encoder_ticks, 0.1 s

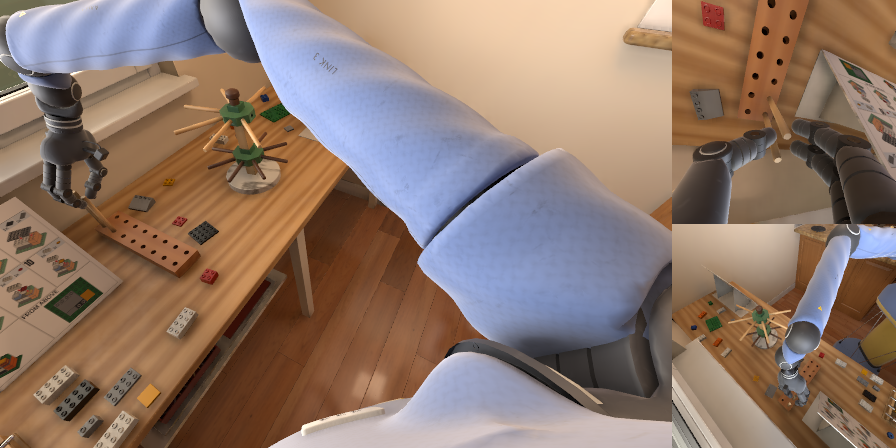R joints 101 -9 -110 56 -59 33 21, 876 336 166, -9 35 -93, -78 56 29, 18, tips 0 -21 177, 15 19 178, -15 19 178. Torso joints 585. Base. Camera 129 -32 687, 59 -26 -76, -40 -91 0
3193,1951,799,2680,1376,2422,2287,18,0,-21,177,15,19,178,-15,19,178,585,0,0,2048

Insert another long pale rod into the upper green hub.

3193,1951,799,2680,1376,2421,2287,11,0,-15,177,15,13,178,-15,15,179,585,0,0,2048
